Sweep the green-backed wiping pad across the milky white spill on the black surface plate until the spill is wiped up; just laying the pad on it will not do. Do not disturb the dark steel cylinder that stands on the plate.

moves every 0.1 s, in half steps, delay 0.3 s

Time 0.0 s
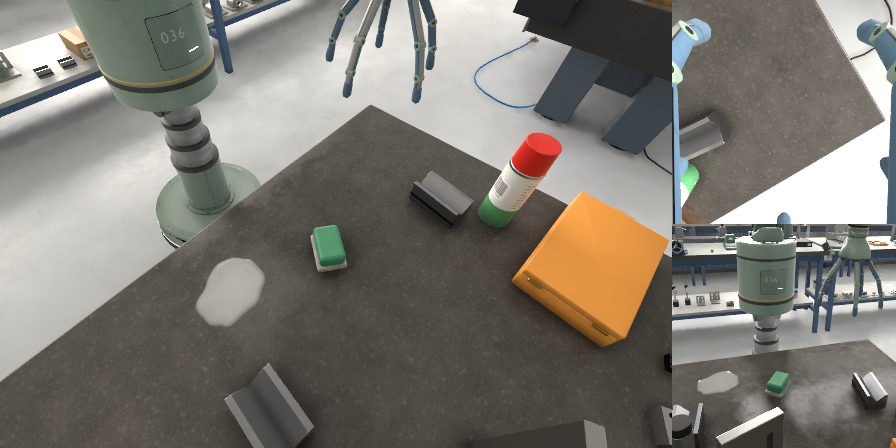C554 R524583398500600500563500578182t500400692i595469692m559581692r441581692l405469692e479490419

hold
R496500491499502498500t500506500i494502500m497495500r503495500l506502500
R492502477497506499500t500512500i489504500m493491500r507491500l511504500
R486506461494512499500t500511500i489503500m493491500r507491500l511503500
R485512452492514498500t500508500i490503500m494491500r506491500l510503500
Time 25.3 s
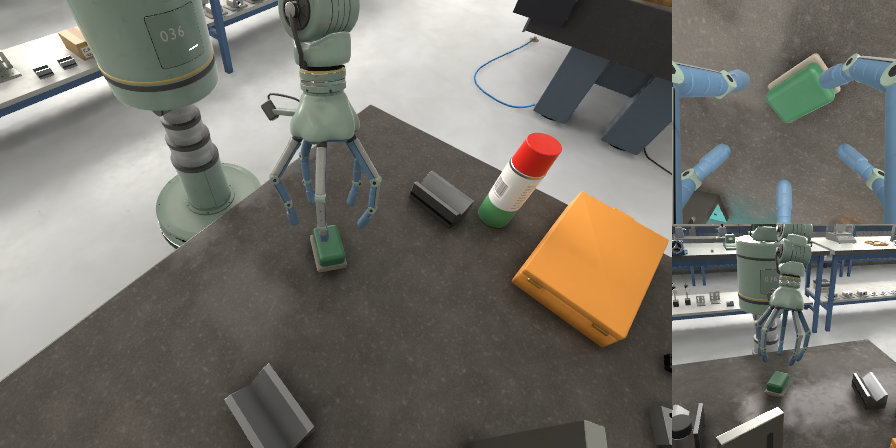C554 R502608334508594468598499522100t500444691i554482691m533545691r467546691l446482691e464511392

R494468506
R499484503
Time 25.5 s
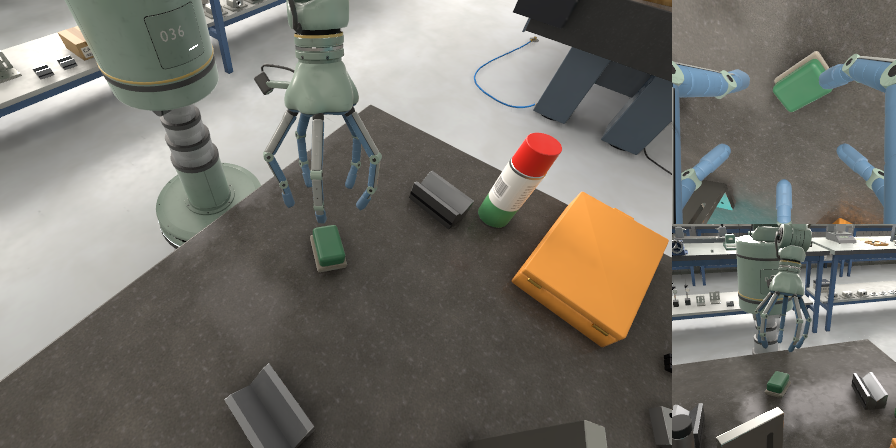C554 R500599335508594468598499522100t500444691i554482691m533545691r467546691l446482691e463502394

hold
hold
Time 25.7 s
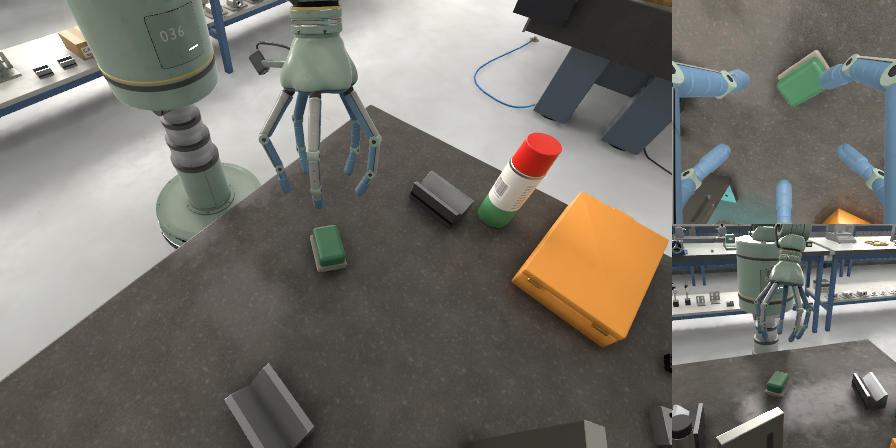C554 R499594336508594468598500522100t500444691i554482691m533545691r467546691l446482691e462496396

hold
hold
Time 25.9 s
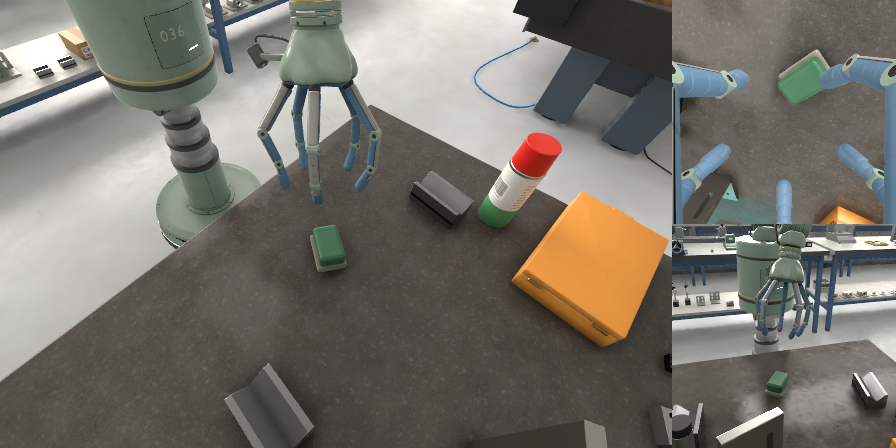C554 R499593337507594468598500522100t500444691i554482691m533545691r467546691l446482691e461495396

hold
hold
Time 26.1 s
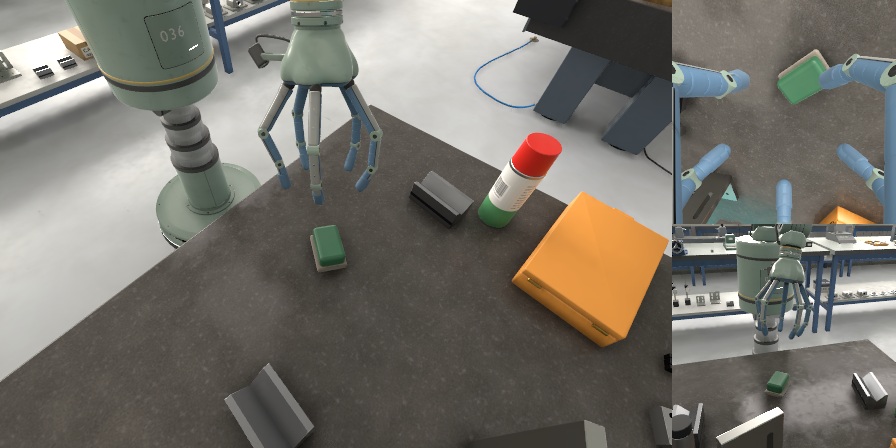C554 R499593337507595468598500522100t500444691i554482691m533545691r467546691l446482691e461495396

hold
hold
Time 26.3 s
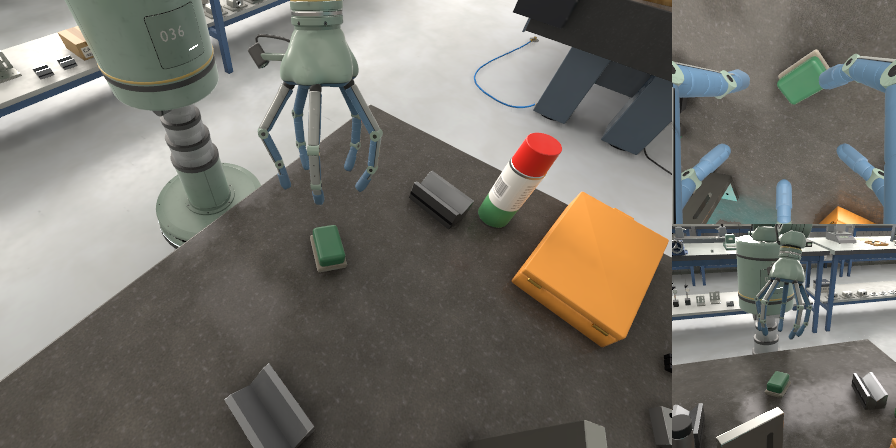C554 R499593337507595468598500522100t500444691i554482691m533545691r467546691l446482691e461495396

hold
hold
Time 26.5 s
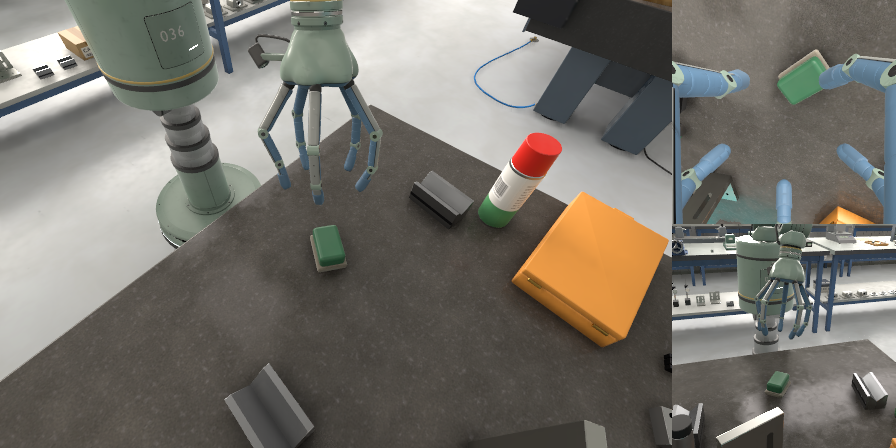C554 R499593337507595468598500522100t500444691i554482691m533545691r467546691l446482691e461495396

hold
hold
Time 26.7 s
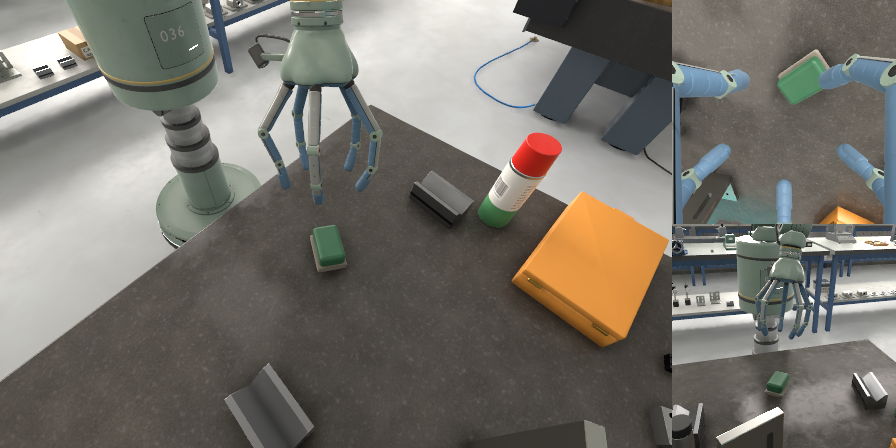C554 R499593337507595468598500522100t500444691i554482691m533545691r467546691l446482691e461495396

hold
hold
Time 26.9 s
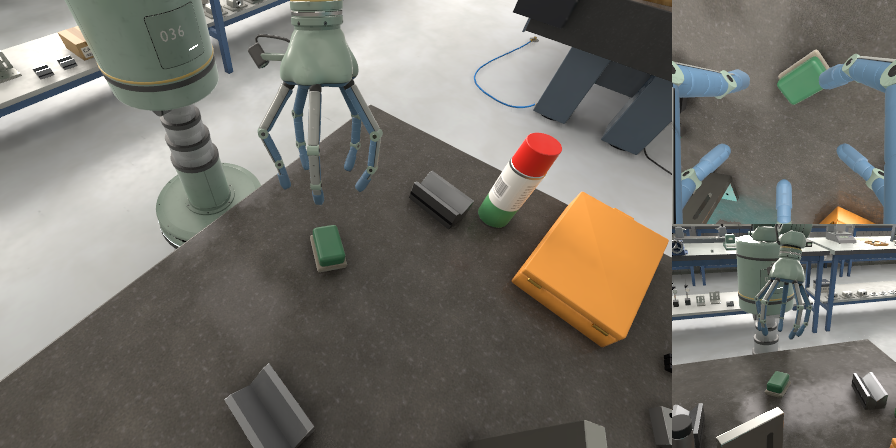C554 R499593337507595468598500522100t500444691i554482691m533545691r467546691l446482691e461495396

hold
hold
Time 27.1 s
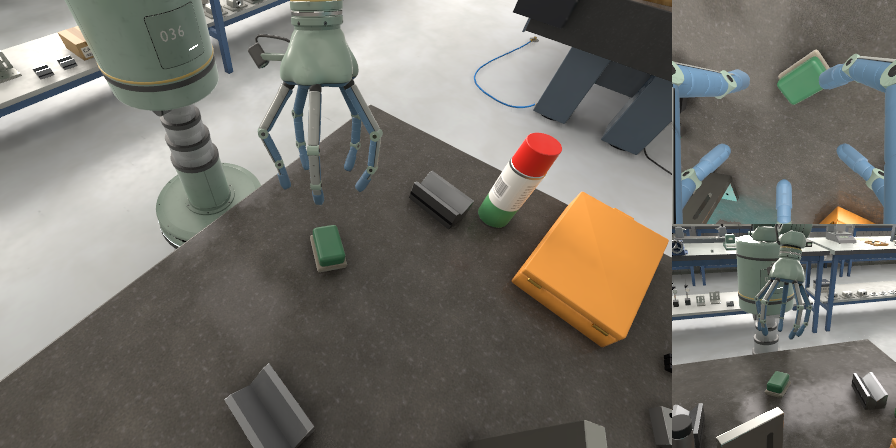C554 R499593337507595468598500522100t500444691i554482691m533545691r467546691l446482691e461495396

hold
hold
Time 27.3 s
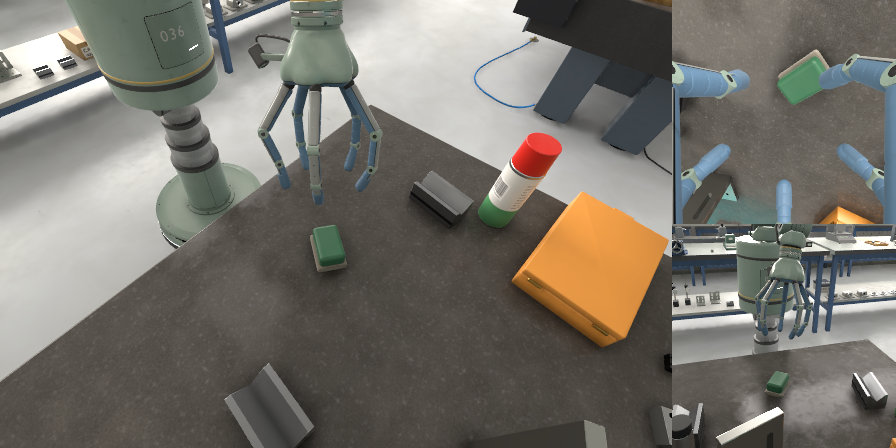C554 R499593337507595468598500522100t500444691i554482691m533545691r467546691l446482691e461495396

done
